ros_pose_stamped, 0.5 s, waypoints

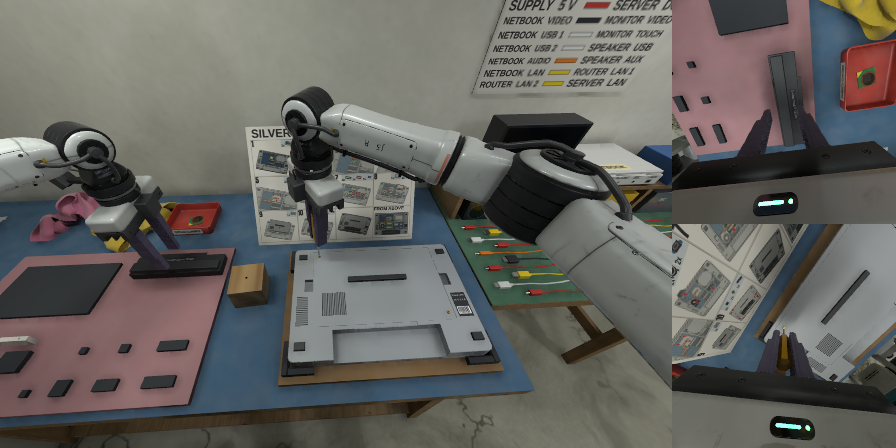R 511 38 940, 0 0 -100, -86 -50 0, 17. L 490 376 902, 0 0 -100, 100 5 0, 46. Base. Head 0 45. Camera 151 0 1335, 71 0 -71, 0 -100 0
right_pose: {position: {x: 0.5106, y: 0.0381, z: 0.9395}, orientation: {x: 0.867, y: -0.498, z: -0.001, w: 0.001}}
right_gripper: {position: 0.0170}
left_pose: {position: {x: 0.4900, y: 0.3764, z: 0.9019}, orientation: {x: 0.688, y: 0.726, z: 0.000, w: 0.001}}
left_gripper: {position: 0.0464}
base: {forward: 0.0000, left: 0.0000, turn_left: 0.000}
head: {pan: -0.001, tilt: 0.785}

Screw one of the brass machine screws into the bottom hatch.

right_pose: {position: {x: 0.5113, y: 0.0392, z: 0.9397}, orientation: {x: 0.998, y: 0.069, z: -0.001, w: 0.001}}
right_gripper: {position: 0.0000}
left_pose: {position: {x: 0.4900, y: 0.3766, z: 0.9020}, orientation: {x: 0.688, y: 0.726, z: 0.000, w: 0.000}}
